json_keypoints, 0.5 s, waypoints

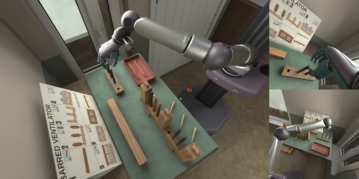R 606 -441 206, 8 -4 -100, 87 -49 9, 23, tips 15 28 125, 24 66 126, 6 66 125, -10 40 66, -21 39 59. Base. Camera 812 0 707, -33 -42 -85, -72 69 -6
{"arm": {"points": [596.8, -436.3, 325.9, 587.4, -430.7, 204.5, 624.7, -452.0, 208.3], "thumb": [15.1, 27.6, 124.8], "index": [23.8, 65.7, 125.7], "middle": [6.5, 65.6, 125.3], "ring": [-9.6, 40.0, 65.7], "little": [-21.0, 39.4, 59.5]}, "base": [0.0, 0.0, 0.000]}

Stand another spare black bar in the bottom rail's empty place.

{"arm": {"points": [598.5, -433.9, 277.1, 589.1, -428.7, 155.6, 626.4, -450.1, 159.5], "thumb": [15.3, 27.7, 124.8], "index": [23.7, 66.2, 125.7], "middle": [6.5, 65.7, 125.3], "ring": [-9.5, 40.0, 66.3], "little": [-21.5, 39.4, 59.9]}, "base": [-0.2, 0.0, 0.000]}
